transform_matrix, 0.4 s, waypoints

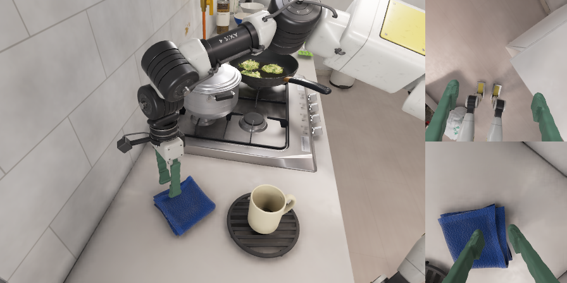R 653 -599 913, 9 10 -99, 3 -100 -10, 42. L 512 -17 1035, 0 0 -100, 0 -100 0, 124. Camera 791 -181 1456, -40 -62 -67, -84 55 0
right matrix: 0.996 0.029 0.087 0.653 0.021 -0.995 0.097 -0.599 0.089 -0.095 -0.991 0.913; gripper: 0.042
left matrix: 1.000 0.001 -0.002 0.512 0.001 -1.000 0.001 -0.017 -0.002 -0.001 -1.000 1.035; gripper: 0.124

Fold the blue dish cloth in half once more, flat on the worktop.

right matrix: 0.995 0.049 0.089 0.668 0.036 -0.988 0.149 -0.606 0.095 -0.145 -0.985 0.914
left matrix: 1.000 0.001 -0.003 0.512 0.001 -1.000 0.001 -0.018 -0.003 -0.001 -1.000 1.035
